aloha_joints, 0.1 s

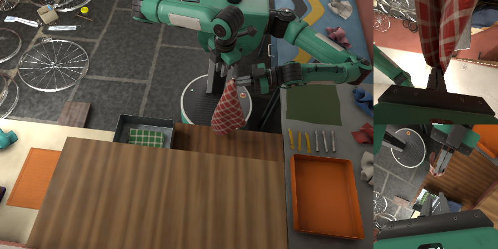R joints 132 14 -96 69 -51 108 -72, 557 -34 558, -1 2 -100, 75 66 0, 18. L joints 93 48 -71 113 126 -36 155, 534 24 467, 13 -96 -25, 99 13 0, 2. Torso joints 578. Base. Camera 1161 -70 1277, -46 -7 -88, -13 99 -1
[1.626, 0.842, -1.240, 1.978, 2.202, -0.634, 2.702, 0.02, 2.309, 0.252, -1.674, 1.212, -0.898, 1.877, -1.260, 0.16, 0.578, 0.000, 0.000, 0.000]

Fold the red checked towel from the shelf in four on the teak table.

[1.685, 0.823, -1.256, 1.937, 2.206, -0.743, 2.726, 0.00, 2.311, 0.303, -1.680, 1.217, -0.867, 1.876, -1.166, 0.19, 0.578, 0.000, 0.000, 0.000]
